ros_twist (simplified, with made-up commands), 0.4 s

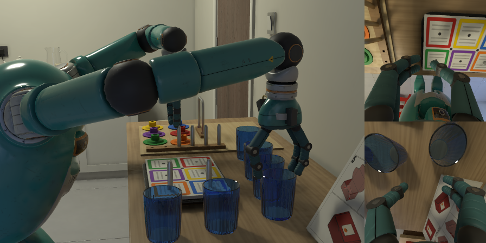R 586 -388 139, -1 3 -100, 97 25 0, 70, tips 0 -44 145, 12 43 146, -12 43 146. L 430 55 144, 0 0 -100, -1 -100 0, 20, tips 0 19 146, 12 -18 146, -12 -18 146. Base. Camera 294 -1209 436, 12 97 -22, 99 -13 -1

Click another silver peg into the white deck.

right_twist: {linear: {x: 0.000, y: 0.000, z: 0.000}, angular: {x: 0.00, y: 0.00, z: 0.00}}
right_gripper: {position: 0.070}
right_thumb: {thumb_x: 0.000, thumb_y: 0.000, thumb_z: 0.000}
right_index: {index_x: 0.000, index_y: 0.000, index_z: 0.000}
right_middle: {middle_x: 0.000, middle_y: 0.000, middle_z: 0.000}
left_twist: {linear: {x: 0.040, y: 0.234, z: -0.037}, angular: {x: -0.01, y: 0.00, z: 0.00}}
left_gripper: {position: 0.020}
left_thumb: {thumb_x: 0.000, thumb_y: 0.000, thumb_z: 0.000}
left_index: {index_x: 0.000, index_y: 0.000, index_z: 0.000}
left_middle: {middle_x: 0.000, middle_y: 0.000, middle_z: 0.000}
cmd_vel: {linear: {x: 0.000, y: 0.000}, angular: {z: 0.000}}
